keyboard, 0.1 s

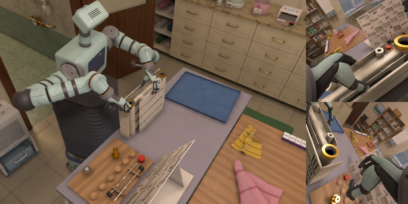R -118 860 821, 0 100 0, 98 0 -19, 31, tips 13 9 91, 13 70 92, 5 37 62. L 9 897 1028, -25 95 -18, -82 -10 57, 58, tips 13 -3 105, 18 -73 106, 3 -73 105. Base. Camera 1968, 3 69 72, 100 -4 0

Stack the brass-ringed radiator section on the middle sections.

R> a1 f1 L> d1
